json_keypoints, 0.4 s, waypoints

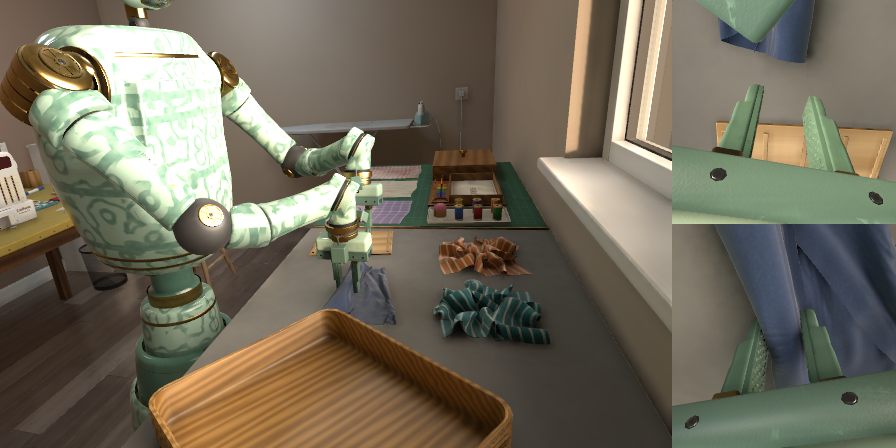R 428 31 14, 0 5 -100, 100 -4 0, 27. L 425 171 83, -1 -14 -99, -100 3 1, 33. Base. Camera 670 -792 454, -28 90 -33, 96 27 -8
{"right": {"points": [427.5, 25.0, 133.9, 404.5, 31.7, 14.0, 451.2, 30.0, 14.0]}, "left": {"points": [425.7, 187.4, 202.0, 398.0, 171.7, 83.3, 451.2, 170.3, 83.0]}, "base": [0.0, 0.0, 0.000]}

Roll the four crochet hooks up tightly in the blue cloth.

{"right": {"points": [428.3, 25.0, 133.4, 406.8, 31.8, 13.5, 450.4, 30.2, 13.5]}, "left": {"points": [425.8, 187.3, 202.0, 398.1, 171.6, 83.3, 451.3, 170.3, 83.0]}, "base": [0.0, -0.1, 0.000]}
